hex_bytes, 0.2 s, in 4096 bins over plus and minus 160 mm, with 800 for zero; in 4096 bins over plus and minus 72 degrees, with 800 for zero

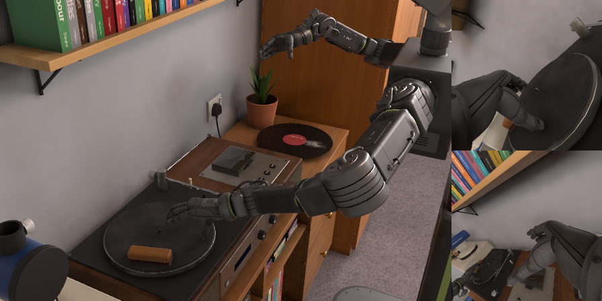R 152 456 1413, -37 41 -83, -91 3 42, 81, tips 13 -10 103, 18 89 104, 3 90 105, -11 90 102, -24 88 86. L -93 734 924, -49 87 -1, 85 48 -21, 74, tips 12 3 104, 17 -83 106, 3 -85 105, -11 -86 102, -24 -85 87. Camera 905, 0 49 87, 100 0 0

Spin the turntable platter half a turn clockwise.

80080080080080080000080080080080080080080080080080080080080080080070B7CE83F7FA7E77CF13B800800800800800800800800800800800800800800800
